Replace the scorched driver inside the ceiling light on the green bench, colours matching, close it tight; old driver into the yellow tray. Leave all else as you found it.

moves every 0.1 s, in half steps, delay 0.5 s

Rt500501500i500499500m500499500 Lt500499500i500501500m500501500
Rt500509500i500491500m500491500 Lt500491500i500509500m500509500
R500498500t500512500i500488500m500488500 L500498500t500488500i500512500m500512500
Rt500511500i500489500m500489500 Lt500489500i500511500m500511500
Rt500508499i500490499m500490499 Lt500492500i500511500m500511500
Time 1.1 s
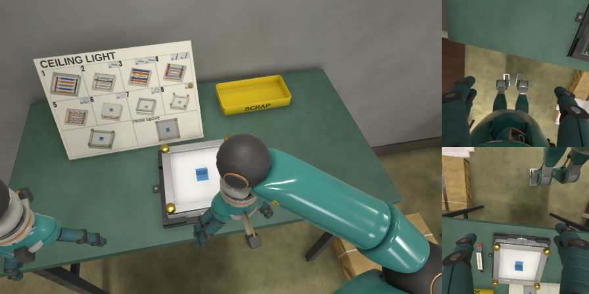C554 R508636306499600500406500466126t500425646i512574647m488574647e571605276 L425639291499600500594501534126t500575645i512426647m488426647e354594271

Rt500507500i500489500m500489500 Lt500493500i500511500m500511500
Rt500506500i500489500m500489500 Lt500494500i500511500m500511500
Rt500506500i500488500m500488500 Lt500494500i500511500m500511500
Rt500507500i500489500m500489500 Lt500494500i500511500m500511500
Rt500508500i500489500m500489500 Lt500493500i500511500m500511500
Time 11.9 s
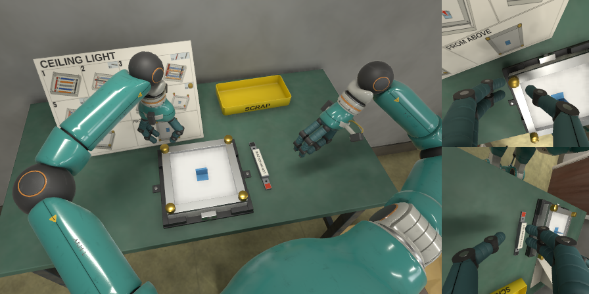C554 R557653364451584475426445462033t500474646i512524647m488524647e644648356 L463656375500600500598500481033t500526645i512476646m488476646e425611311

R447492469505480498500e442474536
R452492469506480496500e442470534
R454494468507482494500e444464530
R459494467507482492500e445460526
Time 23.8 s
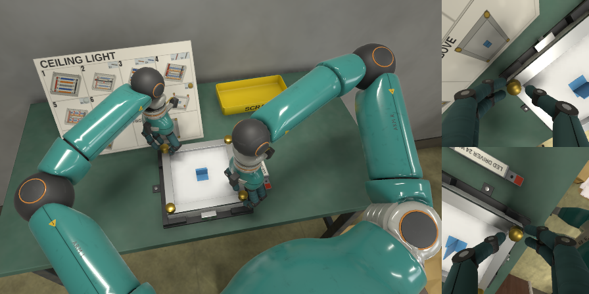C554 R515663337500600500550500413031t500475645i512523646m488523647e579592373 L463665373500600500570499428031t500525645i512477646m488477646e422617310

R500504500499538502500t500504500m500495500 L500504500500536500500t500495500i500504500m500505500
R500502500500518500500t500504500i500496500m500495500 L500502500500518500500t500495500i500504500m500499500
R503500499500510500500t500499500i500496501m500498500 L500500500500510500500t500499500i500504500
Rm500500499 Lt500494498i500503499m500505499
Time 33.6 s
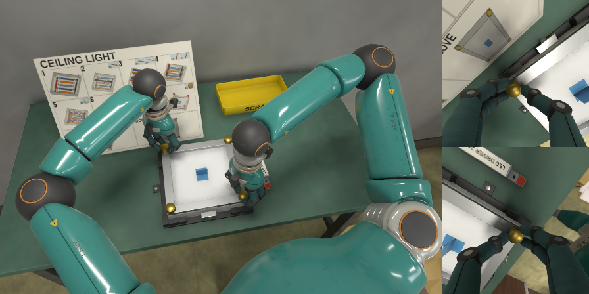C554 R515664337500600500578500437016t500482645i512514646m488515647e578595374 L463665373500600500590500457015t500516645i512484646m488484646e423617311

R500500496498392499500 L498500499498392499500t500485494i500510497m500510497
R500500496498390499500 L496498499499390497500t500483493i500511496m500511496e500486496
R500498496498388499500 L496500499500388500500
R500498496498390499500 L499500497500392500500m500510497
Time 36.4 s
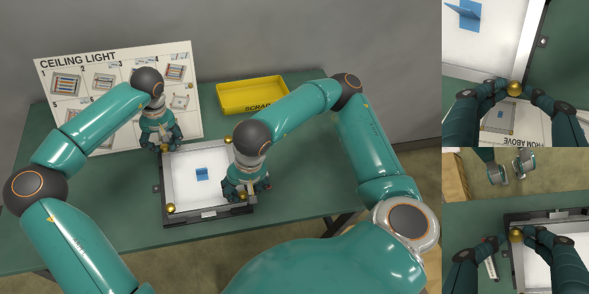C554 R516663336500600500400500505030t500476645i512522646m488523646e574615380 L462664373500600499402500481029t500524646i512477646m488477646e423609309

R498500499501612503500e505474493 L499500502500612500500
R500500500502612501500 L502500501500612500500
R500498500502612501500 L502500501502612501500e500500500
R497500501501612503500 L500500500502612501500
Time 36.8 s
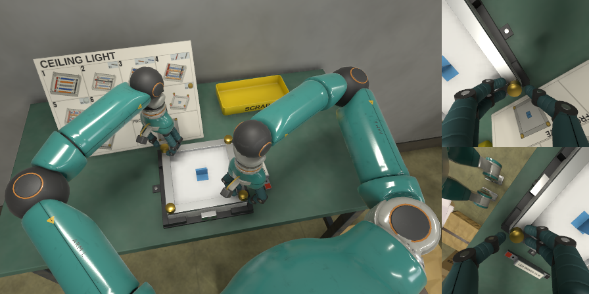C554 R516663336500600500437500577030t500476646i512523646m488523647e575611379 L462664373500600500420500560030t500524646i512477646m488477646e423611310

R497500501501612503500t500504500i500497500m500496500e508476495 L501500498500612500500t500495500i500504500m500504500
R499502502502612501500t500505500i500496500m500495500 L503504499500612500500
R500504500502604501500t500505500 L500506500502604501500t500495500i500505500m500505500
R500504500500572500500t500505500i500496500m500495500e502484494 L500504500502572501500t500495500i500505500m500505500
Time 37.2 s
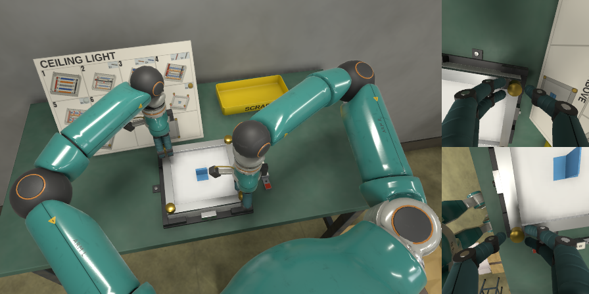C554 R515663336500600500505500600030t500476646i512523646m488523647e576607379 L462664374500600499481501598030t500524646i512477646m488477646e423613310

R500504500500538500500t500505500i500496500m500495500 L501502498500538500500t500495500i500505500m500505500
R500502500500518500500t500505500m500495500 L501502498499518502500t500500499i500505500m500505500
R500500500500510500500t500501499i500501500m500499499 L500502500500510500500t500501499i500499500m500502500
Rt500507497i500496499m500495498 Lt500492497i500504498m500503498
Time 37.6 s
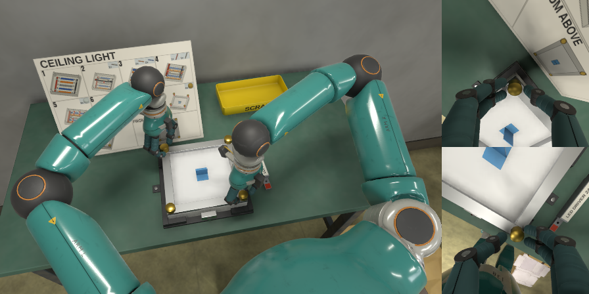C554 R515663336500600500578500563025t500479646i512521646m488521647e577602377 L463665374500600500560500580025t500521646i512479646m488479646e423614310

Rt500513494i500491497m500491496 Lt500485495i500508497m500507497
Rt500516493i500488496m500488496
Lt500488496m500507498
Ri500489496m500489496 L498500499i500509497
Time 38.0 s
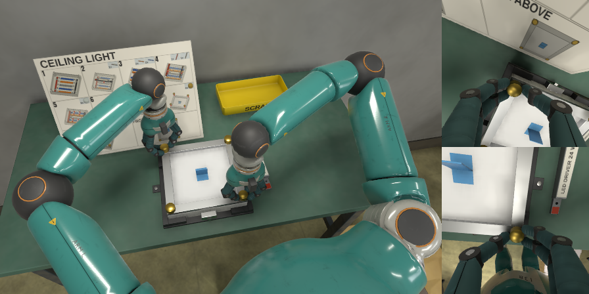C554 R515664336500600500596500530018t500483646i512518646m488517647e577600376 L463665374500600500586500552018t500519646i512483647m488484647e423615310

R500500500500496500500 L498500499499496502500
R500500500500492500500 L498500499499492502500
R500500500500488500500 L498500499500488500500t500487495i500509497m500508497
R500500500500478500500 L498500499500476500500t500485494i500511496m500510496
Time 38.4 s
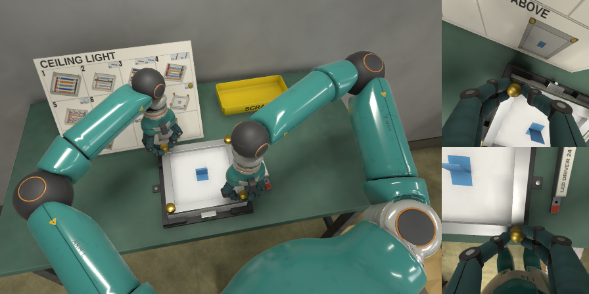C554 R515664336500600500596500528015t500484645i512517646m488515646e577600376 L463665374500600500586500551015t500517645i512483646m488484646e423615310

R500500500500442500500t500513495i500491497m500492497 L498500499500442500500t500484493i500512496m500511496
R500500500498408499500t500510496i500493498m500493498e498518506 L498500499500408500500
R500500500498392499500 L497500501499392497500
R500500500498388499500t500511496i500492498 L498500499499388497500
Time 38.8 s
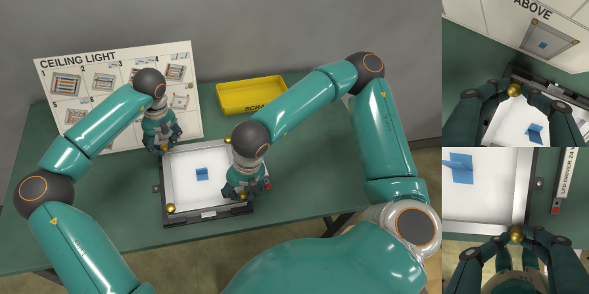C554 R515664336500600500594500534015t500484645i512517646m488515646e577600377 L463665374500600500583500555015t500517645i512484646m488484646e423615311

R500500500498388499500t500513495i500490497m500491497e496520505 L498500499500386500500e500486496
R500500500498390499500t500514494i500489496m500490496 L498500499500388500500
R498500499498388499500t500515494m500489496 L496500499500388500500
R498500499498388499500i500488496e496520505 L497500497498388499500
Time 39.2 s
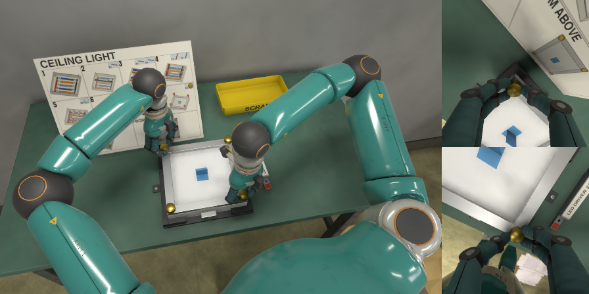C554 R515664336500600500567500574015t500484645i512517646m488515646e577603377 L463665374500600500548500588015t500517645i512484646m488485646e423615310

R498500499498388499500 L499500497498390499500
R496498499498388499500 L499500497500388500500
R496498499498388499500e494522504 L499498497500388500500
R496496499497388501500 L500496496501388498500e500486496
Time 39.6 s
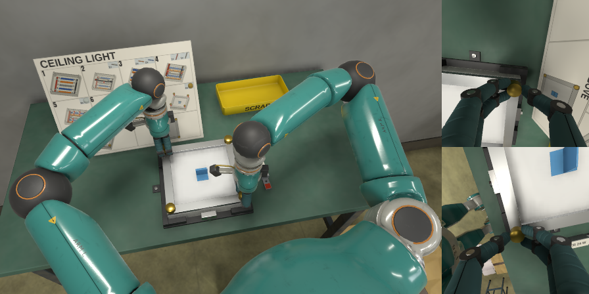C554 R516664336501600500479500598015t500485645i512517646m488515646e576609379 L462665374500600500456500590015t500517645i512484646m488485646e423612310

R496496499498390499500 L500496496501390498500
R497496497498394499500 L501496498500394500500
R497496497498422499500 L501496498500422500500
R497498497500454500500e497504501 L501496498501456498500
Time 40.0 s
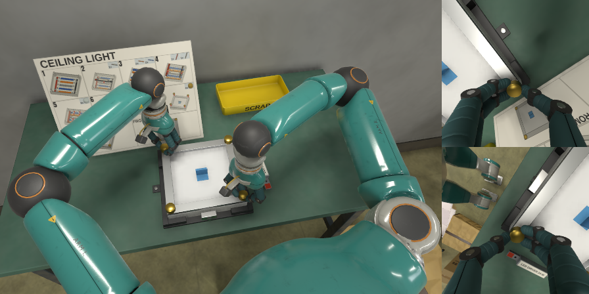C554 R516664337501600500419501559015t500484645i512517646m488515646e575613380 L462665374499600500407499537015t500517645i512484646m488485646e423611310

R497498497500472500500 L501498498501474498500t500487495i500510496m500508497
R499500497500482500500 L500500500500482500500
R500500500500490500500 L500500500500490500500
hold
